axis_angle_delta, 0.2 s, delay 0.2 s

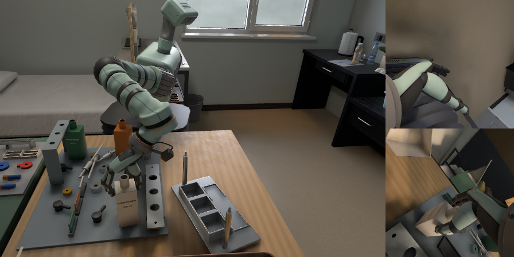R 107 -762 996, 0 0 -100, -90 -43 0, 49, tips 13 5 105, 18 68 106, 4 67 106. L 145 240 595, 82 -57 -10, -7 -26 96, 81, tips 13 10 103, 18 -89 104, 3 -90 105. Base. Camera 310 -1288 1469, -6 88 -47, 99 9 4

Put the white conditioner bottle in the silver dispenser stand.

right position: 0.0 0.0 0.0; gripper: 3.2; thumb: 0.1 2.1 -0.2; index: 0.0 -1.2 -0.1; middle: 0.0 -0.7 -0.1
left position: 0.0 0.0 0.0
base: 0.0 0.0 0.0
